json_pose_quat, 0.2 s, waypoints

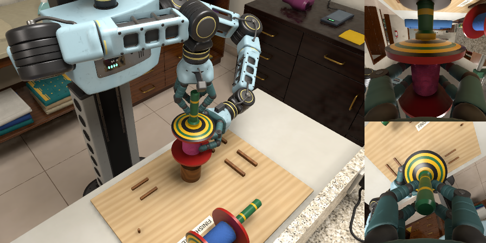R 408 12 281, -2 -1 -100, -55 -84 1, 17, tips 18 -16 130, 19 16 131, -19 5 127, -19 -7 127. L 420 10 171, 8 -100 0, 100 8 0, 47, tips 19 32 131, 19 -31 131, -19 -31 131, -19 32 131. Base. Camera 831 -404 769, -55 49 -68, 66 75 1
{"right": {"position": [0.408, 0.012, 0.281], "rotation": [0.005, 0.958, -0.287, -0.007], "gripper": 0.017, "thumb": [0.018, -0.016, 0.130], "index": [0.019, 0.016, 0.131], "middle": [-0.019, 0.005, 0.127], "ring": [-0.019, -0.007, 0.127]}, "left": {"position": [0.420, 0.010, 0.171], "rotation": [0.520, 0.477, 0.521, -0.480], "gripper": 0.047, "thumb": [0.019, 0.032, 0.131], "index": [0.019, -0.031, 0.131], "middle": [-0.019, -0.031, 0.131], "ring": [-0.019, 0.032, 0.131]}, "base": [0.000, 0.000, 0.000]}

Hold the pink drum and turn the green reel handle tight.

{"right": {"position": [0.418, 0.020, 0.282], "rotation": [0.005, 0.801, -0.598, -0.005], "gripper": 0.002, "thumb": [0.019, -0.007, 0.127], "index": [0.019, 0.000, 0.124], "middle": [-0.019, -0.001, 0.124], "ring": [-0.019, -0.002, 0.125]}, "left": {"position": [0.419, 0.008, 0.171], "rotation": [0.520, 0.479, 0.520, -0.479], "gripper": 0.032, "thumb": [0.019, 0.012, 0.126], "index": [0.019, 0.001, 0.119], "middle": [-0.019, 0.001, 0.119], "ring": [-0.019, -0.001, 0.119]}}
